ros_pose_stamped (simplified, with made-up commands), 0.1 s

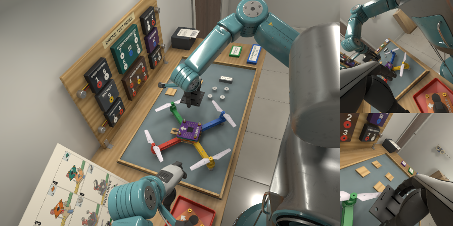R 528 -206 121, 1 -3 -100, 12 -99 3, 75, tips 16 2 125, 21 91 125, 4 92 125. L 395 194 182, 0 0 -100, -8 100 0, 96, tips 15 12 123, 21 -104 125, 4 -106 125. Base. Camera 234 378 778, 38 -54 -75, -88 -47 -11
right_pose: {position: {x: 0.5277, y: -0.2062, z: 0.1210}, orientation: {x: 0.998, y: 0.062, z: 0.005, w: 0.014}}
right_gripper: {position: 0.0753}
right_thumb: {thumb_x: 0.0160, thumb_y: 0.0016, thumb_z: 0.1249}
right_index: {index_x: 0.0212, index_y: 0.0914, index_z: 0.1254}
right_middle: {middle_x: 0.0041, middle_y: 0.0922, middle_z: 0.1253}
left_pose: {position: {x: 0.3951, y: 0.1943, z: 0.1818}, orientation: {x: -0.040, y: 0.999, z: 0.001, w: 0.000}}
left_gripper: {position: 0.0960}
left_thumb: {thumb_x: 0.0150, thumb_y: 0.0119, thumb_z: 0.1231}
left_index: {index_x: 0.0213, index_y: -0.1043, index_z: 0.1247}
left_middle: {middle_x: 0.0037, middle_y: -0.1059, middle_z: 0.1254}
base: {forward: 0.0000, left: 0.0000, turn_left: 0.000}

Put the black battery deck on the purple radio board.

right_pose: {position: {x: 0.5082, y: -0.1464, z: 0.1212}, orientation: {x: 0.998, y: 0.066, z: 0.001, w: 0.011}}
right_gripper: {position: 0.0608}
right_thumb: {thumb_x: 0.0164, thumb_y: 0.0164, thumb_z: 0.1251}
right_index: {index_x: 0.0209, index_y: 0.0814, index_z: 0.1257}
right_middle: {middle_x: 0.0041, middle_y: 0.0875, middle_z: 0.1252}
left_pose: {position: {x: 0.3952, y: 0.1943, z: 0.1821}, orientation: {x: -0.040, y: 0.999, z: 0.001, w: 0.001}}
left_thumb: {thumb_x: 0.0152, thumb_y: 0.0116, thumb_z: 0.1232}
left_index: {index_x: 0.0213, index_y: -0.1055, index_z: 0.1244}
left_middle: {middle_x: 0.0038, middle_y: -0.1054, middle_z: 0.1254}
base: {forward: 0.0001, left: 0.0000, turn_left: 0.000}
